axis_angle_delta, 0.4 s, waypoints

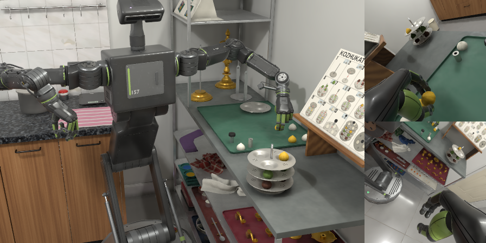R 277 -377 224, -7 -22 -97, 26 94 -23, 18, tips 15 31 124, 23 63 126, 6 63 125, -10 40 66, -21 39 60. L 254 589 71, 3 -2 -100, -87 50 -4, 24, tips 15 -25 124, 24 -65 125, 6 -64 125, -10 -40 60, -21 -40 54. Base. Camera 1650 -538 800, -84 38 -37, 42 91 -1

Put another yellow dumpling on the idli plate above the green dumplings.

right position: 0.0 -0.1 0.0; rotation: 0.66 0.75 -0.01 0.1; gripper: 1.7; thumb: 0.0 0.1 0.0; middle: 0.0 0.0 0.0; ring: 0.0 0.0 0.0; little: 0.0 0.0 0.0
left position: 1.9 -8.9 2.4; rotation: 0.03 0.00 -1.00 6.1; gripper: 0.9; thumb: 0.1 -1.1 -0.2; index: -0.1 0.6 -0.2; middle: 0.0 0.4 -0.1; ring: 0.0 -0.2 -0.4; little: 0.0 -0.2 -0.3
base: 0.0 0.0 0.0
